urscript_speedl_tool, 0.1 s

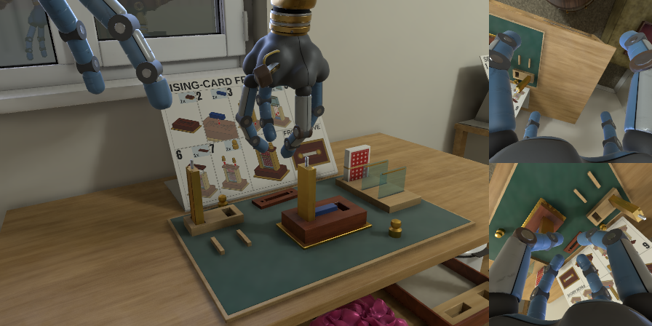R 51 186 605, -8 98 19, -38 -20 90, 41, tips 0 -31 179, 30 0 179, 0 30 179, -30 0 179. L -192 61 344, 7 100 6, -4 6 -100, 195, tips 0 110 179, 110 0 179, 0 -110 179, -110 0 179. Base. Camera 1127, -2 35 94, 100 5 0

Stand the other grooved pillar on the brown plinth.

speedl(in_tool([0.082, 0.067, 0.015, -0.41, -0.10, -1.64]), a=5) # right
rq_move(201) # right
set_thumb([0.000, 0.000, 0.000]) # right
set_index([0.000, 0.000, 0.000]) # right
set_middle([0.000, 0.000, 0.000]) # right
set_ring([0.000, 0.000, 0.000]) # right
speedl(in_tool([0.000, 0.000, 0.000, 0.00, 0.00, 0.00]), a=5) # left
rq_move(0) # left
set_thumb([0.000, 0.000, 0.000]) # left
set_index([0.000, 0.000, 0.000]) # left
set_middle([0.000, 0.000, 0.000]) # left
set_ring([0.000, 0.000, 0.000]) # left
set_base([0.000, 0.000, 0.00])
